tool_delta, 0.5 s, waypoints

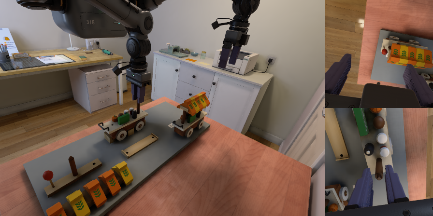R -73 322 610, 1 100 0, -74 1 67, 24. L 287 155 673, 0 100 0, -67 0 -74, 94. Base. Camera 486, 5 51 86, 100 -9 0

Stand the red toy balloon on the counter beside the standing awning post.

R584483481500501500511 L500500500 B500500500
